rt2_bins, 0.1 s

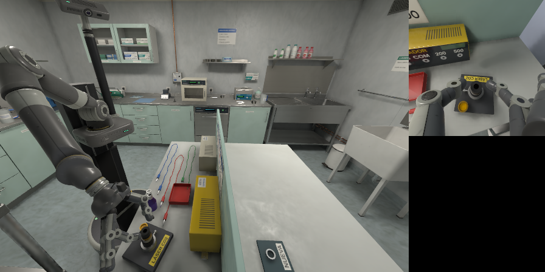R 702 -256 1014, 71 14 -69, 19 -98 0, 41, tips 0 -34 176, 30 124 157, 0 31 178, -30 124 157. Base. Camera 1028 -416 1506, -42 78 -46, 88 48 1

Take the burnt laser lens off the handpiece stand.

0 128 128 123 128 129 128 186 128 128 128 128 128 128 128 128 128 128 128 128 128 128 128
